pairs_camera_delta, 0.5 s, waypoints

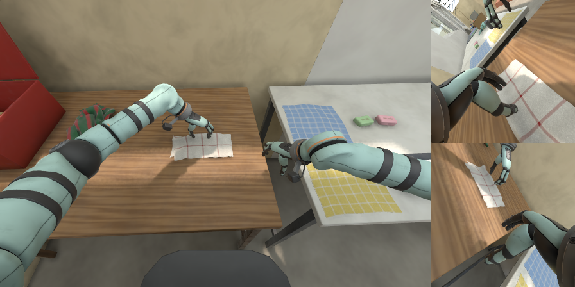R 186 62 563, 1 61 79, -48 -69 54, 71, tips 12 -3 105, 17 81 106, 3 81 105. L -57 -30 681, 0 61 79, -100 4 -3, 46, tips 12 -10 104, 18 -68 105, 3 -69 105. Base. Head 0 46. Camera 1375, 0 -61 -79

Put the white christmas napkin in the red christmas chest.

R: position x=+0 y=+0 z=+0 thumb thumb_x=+0 thumb_y=+0 thumb_z=+0 middle middle_x=+0 middle_y=+0 middle_z=+1 | L: position x=+3 y=+29 z=+29 rotation rx=-0.1 ry=-1.9 rz=-2.4 grip=+1 thumb thumb_x=+0 thumb_y=+0 thumb_z=+0 index index_x=+0 index_y=+0 index_z=+0 middle middle_x=+0 middle_y=+0 middle_z=+0 | base forward=+0 left=+0 turn_left=+0.0
